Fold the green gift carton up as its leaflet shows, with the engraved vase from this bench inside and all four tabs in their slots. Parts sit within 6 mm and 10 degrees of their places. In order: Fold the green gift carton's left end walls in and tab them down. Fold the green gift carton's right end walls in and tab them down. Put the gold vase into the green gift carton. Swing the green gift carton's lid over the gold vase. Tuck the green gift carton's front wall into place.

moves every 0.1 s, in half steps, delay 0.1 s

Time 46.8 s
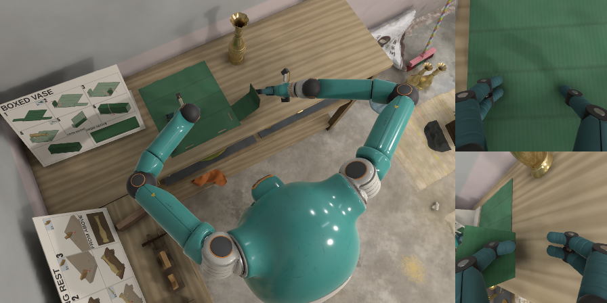C571 R537816417428564526569562538045t500469629i512530630m488530631e648751382 L461827397480590538592504539092t500555645i512446647m488446647e439765308

R428488467494500508500
R436488470500500500500
R442488472504500491500
R443494473507500483500e439510526 Lt500505499m500499500
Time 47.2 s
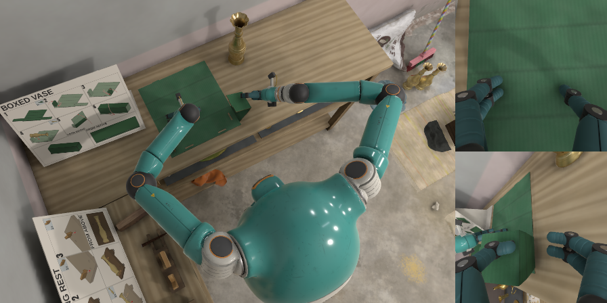C571 R525812410425562524566566536044t500469629i512530630m488530631e641758386 L461826397480590539592504539092t500555646i512446647m488446647e439765308

R444498476509500480500e430504527
R445502477510500478500e424506525
R448506476512500479500t500500501e422506521
R453516480507500486500t500500501
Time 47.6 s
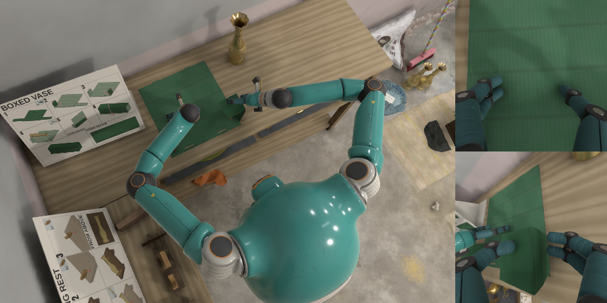C571 R512810403435570529575552541045t500468629i512530630m488530631e627760391 L461827397480590538592504539092t500555645i512446647m488446647e439765308

R458528483503500492500
R474540489500500500500t500499501m500499500
R485546494498500506500t500502500i500498500m500497500
R494544501t500505499i500496499m500495499 Lt500504500
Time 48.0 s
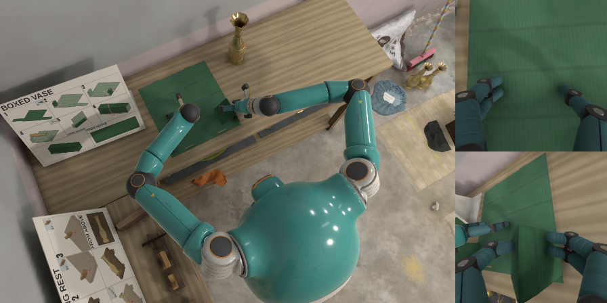C571 R505816400438572531577548542047t500466631i512530630m488531631e616764393 L461827397480590538592504539092t500556645i512446647m488446647e439765308

R501538503501502503500t500506498
R504534505506504499500m500497500
R507528507509504497500t500502499m500500502
R509524508512504494500t500500499i500501500m500503503
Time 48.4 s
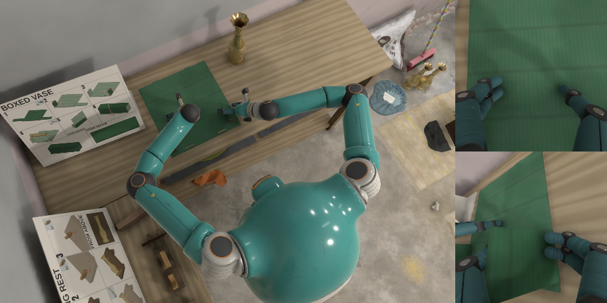C571 R505823400438570534577547542039t500470629i512527630m488526628e616770392 L461827397480590539592504539092t500555645i512446647m488446646e439765308

R510522510513504492500t500499500i500502501
R515522513514504490500
R520522514515504489500t500501501m500501500
R510514510511502488500t500503500i500502500m500501500
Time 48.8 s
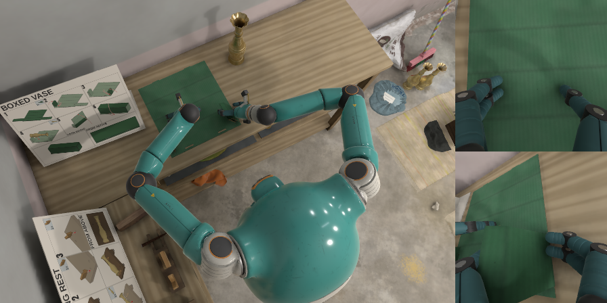C571 R507825402443570543581539544045t500466629i512528630m488529631e614771392 L461827397480590539592504539092t500556645i512446647m488446646e439765308

R490494500507500490500t500503500i500502500m500501500
R486482500511500484500e457476509
R488480504520500475500e445470508
R488480506523500470500e438472506
